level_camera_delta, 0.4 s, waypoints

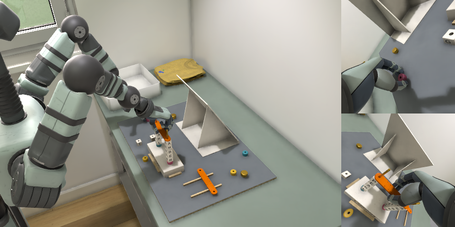R -81 715 907, 0 100 3, 92 -1 39, 21, tips 13 21 105, 20 55 106, 5 55 106, -8 34 54. L -159 848 1156, -1 100 0, -94 0 -35, 18, tips 12 -24 105, 20 -55 106, 6 -56 106, -9 -34 55. Base. Camera 1629, -4 58 81, 100 7 0

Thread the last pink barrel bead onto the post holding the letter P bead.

R518489499504501502515t500494500i500509499m500508499r500500501 L501483496500505500483t500496499i499504499m500502500r500500501 B500500500
